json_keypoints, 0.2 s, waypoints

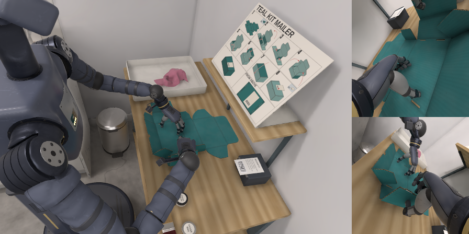R 506 -40 92, 18 20 -96, 16 96 23, 30, tips 16 16 107, 16 77 107, 6 44 74, -10 40 66, -21 39 60. L 511 163 16, -3 -5 -100, -77 64 -1, 82, tips 15 3 124, 21 -92 126, 4 -94 123, -12 -95 122, -28 -94 107. Base. Camera 258 -550 920, 24 64 -73, 96 -27 9
{"right": {"points": [484.5, -64.1, 207.1, 502.0, -63.9, 85.8, 509.9, -16.0, 97.3], "thumb": [15.8, 15.5, 107.2], "index": [16.0, 77.1, 107.3], "middle": [6.4, 43.6, 73.9], "ring": [-9.8, 40.5, 66.3], "little": [-21.4, 39.2, 60.0]}, "left": {"points": [514.8, 169.1, 135.7, 472.4, 196.0, 15.5, 550.4, 130.8, 16.4], "thumb": [15.1, 3.3, 124.1], "index": [20.9, -92.4, 125.7], "middle": [3.8, -94.2, 123.4], "ring": [-12.5, -94.8, 121.6], "little": [-27.6, -94.2, 107.3]}, "base": [0.0, 0.0, 0.000]}

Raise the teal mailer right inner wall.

{"right": {"points": [489.5, -14.5, 223.5, 502.9, -33.2, 103.3, 511.3, 14.6, 106.6], "thumb": [15.9, 16.0, 106.4], "index": [15.6, 77.6, 107.2], "middle": [6.4, 43.6, 73.6], "ring": [-9.8, 40.4, 66.2], "little": [-21.2, 39.2, 60.0]}, "left": {"points": [513.6, 172.0, 113.4, 468.7, 198.5, -5.3, 543.5, 135.4, -7.3], "thumb": [15.2, -1.7, 124.2], "index": [21.1, -92.7, 125.6], "middle": [3.9, -94.0, 125.4], "ring": [-12.5, -94.7, 121.6], "little": [-27.9, -95.8, 107.1]}}
